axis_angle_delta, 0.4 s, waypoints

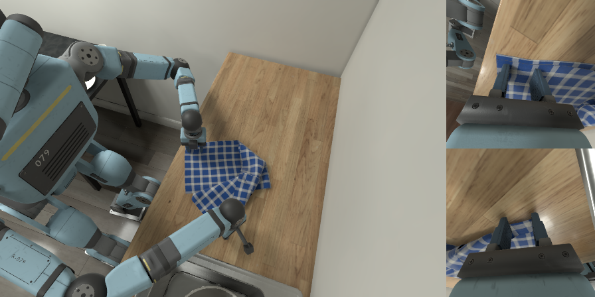R 702 -19 18, 0 0 -100, -48 -87 0, 39. L 465 254 16, 0 0 -100, 94 34 0, 40. Camera 749 -289 944, -16 52 -84, 95 32 2

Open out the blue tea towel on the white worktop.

right position: 0.0 0.1 -0.3; rotation: 0.34 -0.42 0.84 0.1
left position: 0.0 0.0 -0.3
